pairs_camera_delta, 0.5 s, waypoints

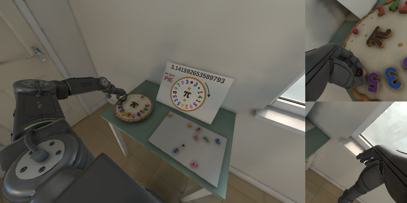R 528 101 269, 0 72 69, 57 -57 60, 81, tips 13 -10 103, 18 89 104, 3 90 105, -11 90 102, -24 88 86. L -218 -9 778, 0 72 70, -81 41 -42, 18, tips 12 -24 105, 20 -54 106, 5 -54 105, -8 -35 50, -18 -34 45. Base. Camera 588, 0 -72 -69

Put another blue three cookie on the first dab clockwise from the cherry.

R: position x=+0 y=+0 z=+0 | L: position x=+1 y=-15 z=-17 rotation rx=-0.1 ry=+0.4 rz=+0.3 grip=+10 thumb thumb_x=+0 thumb_y=+5 thumb_z=+0 index index_x=+0 index_y=-6 index_z=+0 middle middle_x=+0 middle_y=-5 middle_z=+0 ring ring_x=+0 ring_y=+1 ring_z=+4 little little_x=+0 little_y=+1 little_z=+3 | base forward=+0 left=+0 turn_left=+0.0
